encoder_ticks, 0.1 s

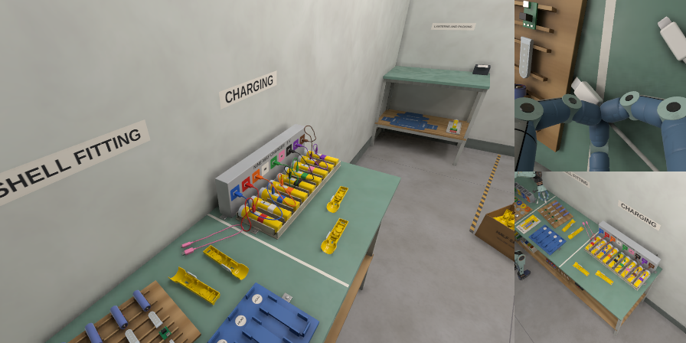R joints -2 62 55 -28 73 -49, 584 -95 19, -23 -46 -86, 39 77 -51, 1, tips 0 -7 130, 9 4 132, -8 3 132. Torso joints 268. Base. Camera 78 -241 679, 51 -68 -53, -81 -58 -4
2029,2753,2673,1724,2875,1495,1,0,-7,130,9,4,132,-8,3,132,268,0,0,2048

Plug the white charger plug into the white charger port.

2029,2736,2680,1726,2885,1490,0,0,-1,126,-3,-2,123,4,-2,124,268,0,0,2048
